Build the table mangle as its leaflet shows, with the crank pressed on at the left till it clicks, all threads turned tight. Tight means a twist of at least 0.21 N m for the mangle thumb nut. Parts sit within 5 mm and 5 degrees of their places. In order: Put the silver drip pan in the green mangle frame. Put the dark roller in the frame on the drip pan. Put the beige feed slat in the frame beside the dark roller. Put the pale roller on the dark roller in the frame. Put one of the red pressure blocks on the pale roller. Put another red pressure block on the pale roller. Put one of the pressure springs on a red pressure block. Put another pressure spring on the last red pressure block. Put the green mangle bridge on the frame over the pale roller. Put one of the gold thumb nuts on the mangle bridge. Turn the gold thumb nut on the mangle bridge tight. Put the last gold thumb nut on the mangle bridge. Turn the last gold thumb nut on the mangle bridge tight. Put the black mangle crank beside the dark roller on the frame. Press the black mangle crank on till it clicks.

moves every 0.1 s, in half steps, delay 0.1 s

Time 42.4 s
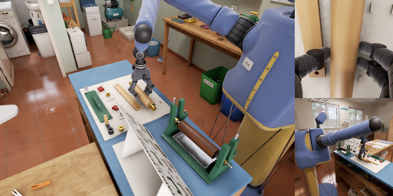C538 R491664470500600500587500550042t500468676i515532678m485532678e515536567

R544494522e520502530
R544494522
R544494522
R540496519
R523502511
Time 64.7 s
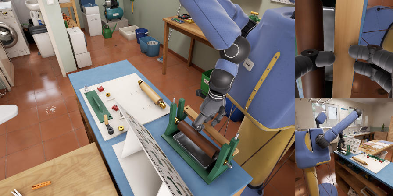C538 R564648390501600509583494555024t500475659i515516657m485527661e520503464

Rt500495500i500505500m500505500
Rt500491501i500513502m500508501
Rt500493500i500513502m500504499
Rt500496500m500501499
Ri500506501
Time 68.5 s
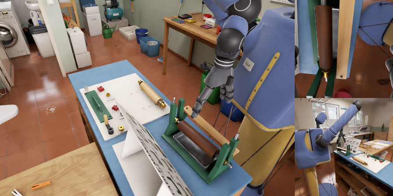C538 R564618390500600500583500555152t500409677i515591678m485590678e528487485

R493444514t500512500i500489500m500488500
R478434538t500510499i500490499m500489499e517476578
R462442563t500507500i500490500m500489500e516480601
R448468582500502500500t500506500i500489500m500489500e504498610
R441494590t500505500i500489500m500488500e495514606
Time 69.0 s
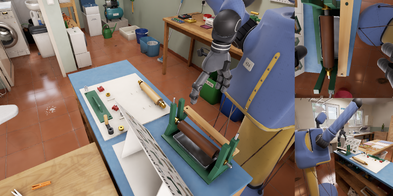C538 R560607396500600499584500555129t500424677i515575678m485574678e532483500

R439512591502502500500t500506500i500489500m500488500e489524601
R441522588502502500500t500507500i500489500m500488500e490528595
R443526588t500508500i500489500m500488500e492532595
R443528590502502501500t500509500i500489500m500488500e496536594
R444528592t500509500i500489500m500488500e498538593
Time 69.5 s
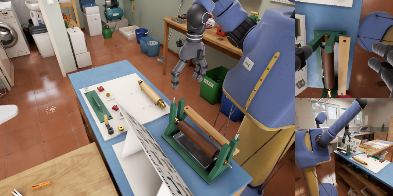C538 R542608422501600499585500553099t500434677i515557678m485555678e530488528

R443528590502502501500t500509500i500488500m500488500e499540591
R443528590t500509500i500489500m500495500e503542590
R443530590502502501500t500509500i500495500m500495500e506544587
R443528590t500511500i500496500m500498500e510544586
R443530588t500507500i500499500m500499500e509546582
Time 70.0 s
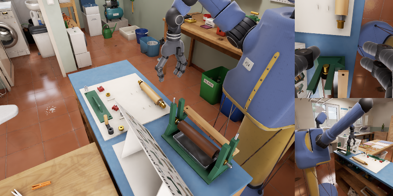C538 R527617447501600499585499552071t500448677i515542678m485542678e530499553

R444538585502502501500t500503499i500494499m500495499e508550578
R446546583t500504500i500499500m500499500e507554570
R449558578t500505499i500497499m500497499e503558563
R454568567t500501500i500501500m500502500e496560552
R465584552502502501500t500502500i500501500e486560536
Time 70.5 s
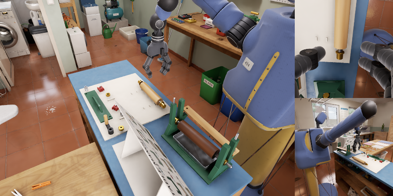C538 R511628469502600499586499551058t500457676i515538678m485538678e532513572

R477590534e478558522
R489582515e473550508
R499560502e478536501
R503530497e488518501
Re499508506
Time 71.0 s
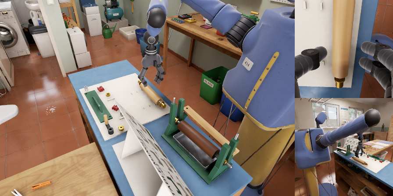C538 R506650478502600500587498550058t500459676i515539678m485540678e527525576

R502496500
R502498500
hold
hold
R501496496
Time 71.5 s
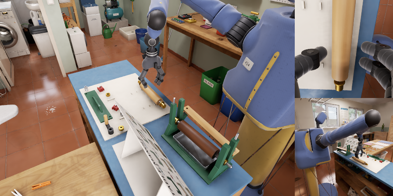C538 R506651478501600500587499550057t500459676i515539678m485540678e527526576

R501496496
hold
hold
R501516498499500502500
R500534498
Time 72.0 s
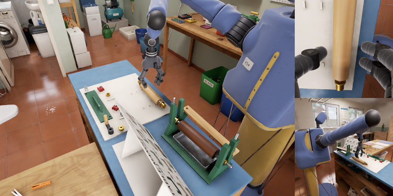C538 R505651478501600500587499550057t500459676i515539678m485540678e526526576

R500544498500500502500
R500544498
R501540498e482542504
R503534497e484552512
R504526499
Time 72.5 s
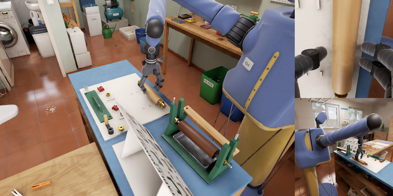C538 R505662477500600500587500550058t500459676i515539678m485540678e522533575

R504518499
R501508498
hold
hold
hold
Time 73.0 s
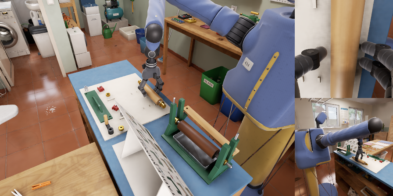C538 R505667477500600500587500550058t500459676i515539678m485540678e520538575

hold
R504496499
hold
R504496499
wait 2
Rt500504500i500496500m500496500
Rt500505500i500495500
Rt500505500m500496500
